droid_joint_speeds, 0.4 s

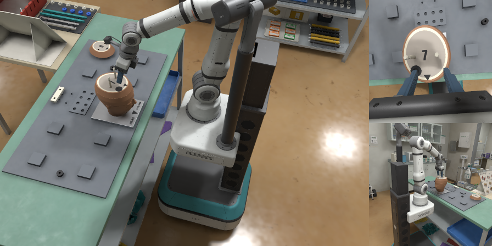R joints -17 -14 129 -1 49 18, 395 100 243, 26 6 -96, 0 -100 -6, 54. Torso joints 415. Base. Camera -98 1051 1293, 14 -59 -79, -96 -26 3

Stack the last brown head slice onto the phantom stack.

[1.10, 0.05, 0.05, 0.88, 0.10, -1.48, 0.27, 0.000, 0.000, 0.000, 0.000]
